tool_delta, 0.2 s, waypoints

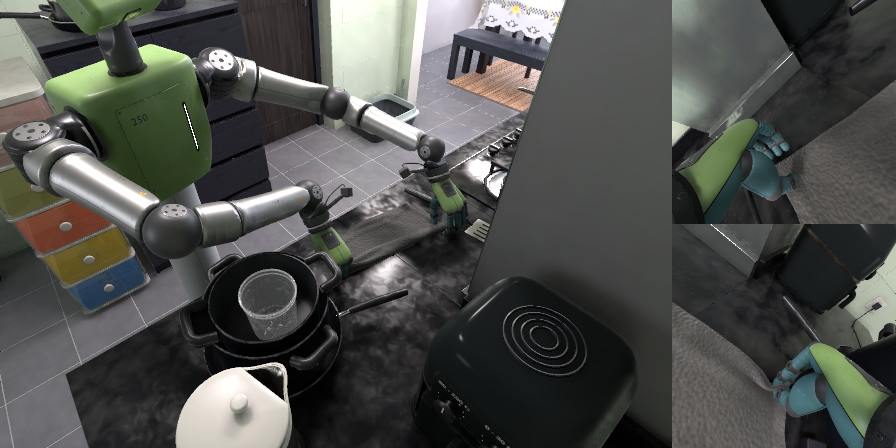R -12 776 632, 0 100 0, 57 0 -82, 0, tips 15 35 124, 22 49 125, 7 49 126, -13 47 122, -28 49 110. L 279 785 807, -1 100 1, -50 -1 86, 35, tips 15 -22 124, 21 -72 125, 4 -72 125, -12 -73 121, -27 -75 109. Camera 1659, -2 69 72, 100 3 0

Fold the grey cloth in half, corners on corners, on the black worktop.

R500500500500500500501t503530487i497483491m498490494r500501500l500500500 L500501501500500500501t501500500i500501500m500501500r500501500l500501500
